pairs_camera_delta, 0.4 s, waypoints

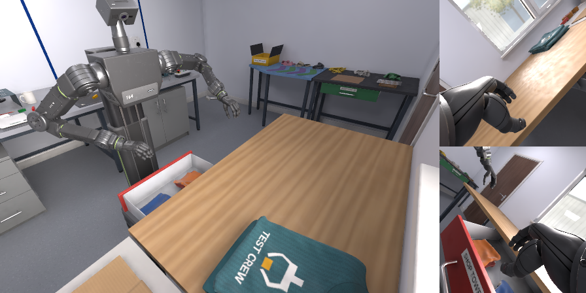R -350 45 1006, 55 72 42, 83 -44 -35, 34, tips 12 16 105, 18 62 106, 3 62 106, -11 63 102, -23 64 92. L 68 -169 1165, 27 93 26, -58 -6 81, 40, tips 12 -13 104, 18 -66 105, 3 -65 105, -11 -66 102, -23 -67 92. Base. Camera 1412, -3 -84 -54

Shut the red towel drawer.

R: position x=-20 y=+7 z=+34 rotation rx=+0.0 ry=+9.4 rz=+4.0 grip=+1 thumb thumb_x=+0 thumb_y=+1 thumb_z=+0 index index_x=+0 index_y=+0 index_z=+0 middle middle_x=+0 middle_y=+0 middle_z=+0 ring ring_x=+0 ring_y=+0 ring_z=+0 little little_x=+0 little_y=+0 little_z=+0 | L: position x=+0 y=+0 z=+0 rotation rx=+0.0 ry=+0.0 rz=+0.0 grip=-1 thumb thumb_x=+0 thumb_y=+0 thumb_z=+0 index index_x=+0 index_y=+0 index_z=+0 middle middle_x=+0 middle_y=+0 middle_z=+0 ring ring_x=+0 ring_y=+0 ring_z=+0 little little_x=+0 little_y=+0 little_z=+0 | base forward=+0 left=+0 turn_left=+0.0
